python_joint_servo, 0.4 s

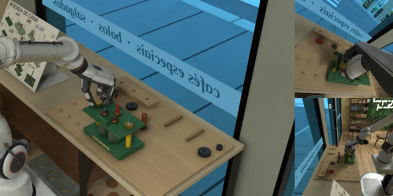R joints -18 -16 131 -43 44 42, 506 94 151, -1 1 -100, 97 -25 -1, 20, tips 21 45 176, 34 87 178, 8 87 178, -14 60 79, -31 59 72. Torso joints 506. Base. Camera -379 -1063 1176, 58 58 -57, 73 -68 5
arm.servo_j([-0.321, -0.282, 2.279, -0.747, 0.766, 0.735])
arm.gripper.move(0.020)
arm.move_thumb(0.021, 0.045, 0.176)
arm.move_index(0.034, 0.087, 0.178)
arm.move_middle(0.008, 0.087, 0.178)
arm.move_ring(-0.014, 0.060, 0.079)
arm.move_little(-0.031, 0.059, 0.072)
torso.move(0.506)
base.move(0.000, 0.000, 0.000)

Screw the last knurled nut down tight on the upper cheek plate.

arm.servo_j([-0.475, -0.135, 2.144, -1.064, 1.227, 1.275])
arm.gripper.move(0.005)
arm.move_thumb(0.024, 0.068, 0.168)
arm.move_index(0.031, 0.075, 0.174)
arm.move_middle(0.008, 0.077, 0.173)
arm.move_ring(-0.014, 0.061, 0.079)
arm.move_little(-0.030, 0.059, 0.073)
